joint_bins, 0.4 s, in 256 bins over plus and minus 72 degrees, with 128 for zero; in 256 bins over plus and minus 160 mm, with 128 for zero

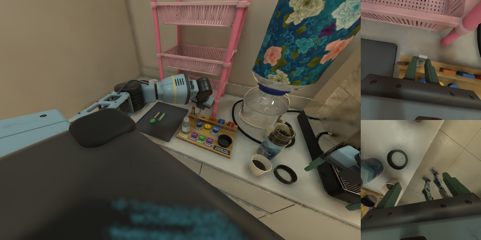R joints 89 43 -77 102 86 -98 92, 450 -216 161, 0 0 -100, -56 -83 0, 100. L joints 83 41 -81 81 53 -76 53, 615 318 104, 45 20 -87, 20 -97 -12, 19. Torso joints 519. Base. Head 39 43. Camera 74 51 549, 57 45 -68, 62 -78 0

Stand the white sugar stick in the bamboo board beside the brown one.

128 128 128 128 128 128 128 232 116 142 128 153 99 144 155 39 128 128 128 128 128 128
